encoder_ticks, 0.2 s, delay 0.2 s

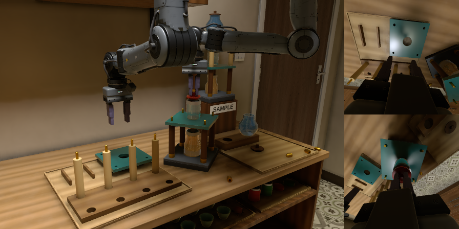R joints -9 9 -41 111 5 -98 72, 286 -42 1087, 0 0 -100, -58 -81 0, 13. L joints -11 -1 -2 96 12 -84 -11, 360 239 999, 0 -1 -100, -2 -100 1, 50. Torso joints 768. Base. Camera -561 603 1292, 81 -52 -27, -54 -84 1
1947,2150,1580,3311,2109,931,2867,13,1920,2035,2022,3139,2184,1088,1923,50,768,0,0,2048

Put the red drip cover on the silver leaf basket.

1944,2149,1583,3291,2110,952,2863,0,1920,2035,2022,3139,2184,1088,1923,50,768,0,0,2048
